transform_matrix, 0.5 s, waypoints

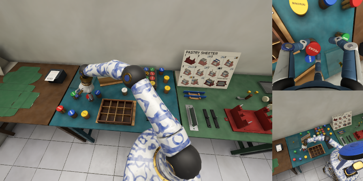R 427 542 109, -6 30 -95, 72 67 17, 55, tips 0 -33 147, 37 22 147, -26 17 147. Base. Camera 13 157 794, 58 5 -81, 8 -100 0
matrix: -0.687 0.724 -0.060 0.427 0.679 0.669 0.303 0.542 0.260 0.167 -0.951 0.109; gripper: 0.055; thumb: 0.000 -0.033 0.147; index: 0.037 0.022 0.147; middle: -0.026 0.017 0.147
base: 0.000 0.000 0.000

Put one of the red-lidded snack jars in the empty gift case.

matrix: -0.798 0.589 -0.123 0.346 0.542 0.793 0.278 0.467 0.261 0.155 -0.953 0.129; gripper: 0.040; thumb: 0.000 -0.026 0.145; index: 0.037 0.022 0.146; middle: -0.020 0.007 0.144
